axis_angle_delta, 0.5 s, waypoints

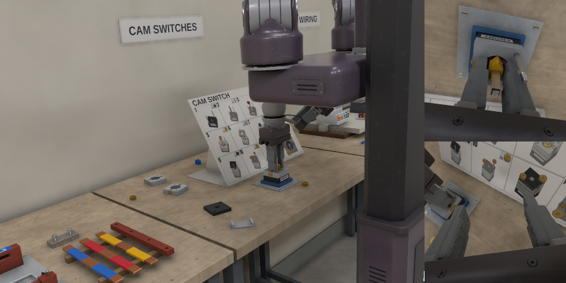R 273 -215 157, 56 49 -67, 66 -75 0, 66. L 254 -65 59, 0 0 -100, -1 100 0, 21. Base. Camera -498 920 466, 70 -67 -25, -71 -70 -8

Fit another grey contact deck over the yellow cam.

right position: 0.0 0.0 0.0
left position: -0.3 0.2 6.6; rotation: 0.06 0.58 0.81 13.7
base: 0.0 0.0 0.0
